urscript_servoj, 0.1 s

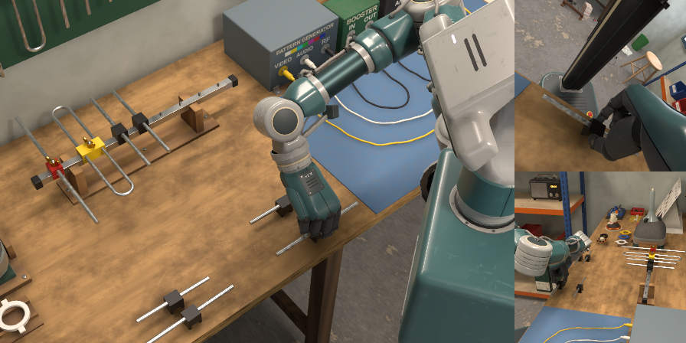R joints 66 75 -90 123 109 -79 -102, 275 -217 36, 1 0 -100, -81 59 -1, 7, tips 15 31 124, 15 63 125, 6 44 71, -10 40 63, -21 40 57. Torso joints 614. Base. Camera 145 559 1086, 19 -63 -76, -96 -30 0
servoj([1.1518, 1.3144, -1.5761, 2.1541, 1.8974, -1.3748, -1.7841])
rq_move(236)
set_thumb([0.015, 0.031, 0.124])
set_index([0.015, 0.063, 0.125])
set_middle([0.006, 0.044, 0.071])
set_ring([-0.010, 0.040, 0.063])
set_little([-0.021, 0.040, 0.057])
set_torso([0.614])
set_base([0.000, 0.000, 0.0000])

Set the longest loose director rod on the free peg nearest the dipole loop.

servoj([1.2667, 1.3550, -1.5784, 2.2019, 1.9803, -1.4267, -1.7303])
rq_move(255)
set_thumb([0.017, 0.045, 0.120])
set_index([0.017, 0.049, 0.121])
set_middle([0.006, 0.044, 0.069])
set_ring([-0.010, 0.040, 0.060])
set_little([-0.020, 0.040, 0.055])
